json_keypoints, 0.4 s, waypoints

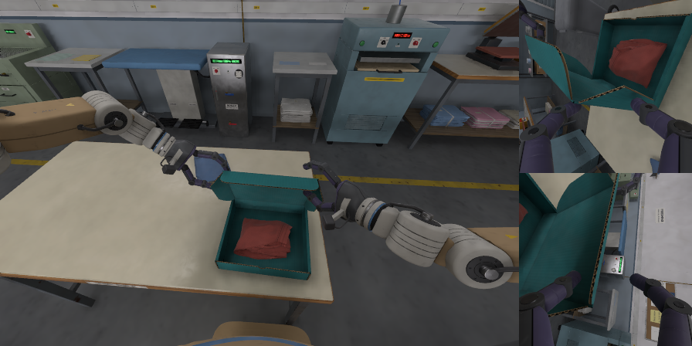R 436 -99 311, 75 60 -28, 26 13 96, 61, tips 0 -39 146, 0 39 146. L 482 152 261, -4 -75 -66, -21 65 -73, 62, tips 0 40 146, 0 -39 147. Base. Camera 98 5 676, 70 4 -71, 6 -100 0
{"right": {"points": [346.3, -171.0, 344.9, 425.8, -104.1, 272.5, 446.5, -93.7, 350.0], "thumb": [0.0, -39.0, 146.1], "index": [0.0, 38.6, 146.1]}, "left": {"points": [486.7, 241.9, 340.4, 473.6, 178.9, 231.1, 491.0, 125.4, 290.5], "thumb": [0.0, 39.8, 145.8], "index": [0.0, -38.6, 146.9]}, "base": [0.0, 0.0, 0.000]}

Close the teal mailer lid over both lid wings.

{"right": {"points": [363.6, -214.9, 369.0, 420.6, -143.3, 281.7, 445.6, -119.6, 354.5], "thumb": [0.0, -38.8, 145.6], "index": [0.0, 38.3, 146.1]}, "left": {"points": [486.7, 241.9, 340.5, 473.4, 179.1, 231.1, 491.0, 125.2, 290.8], "thumb": [0.0, 40.2, 145.8], "index": [0.0, -38.4, 146.4]}, "base": [0.0, -0.2, 0.000]}
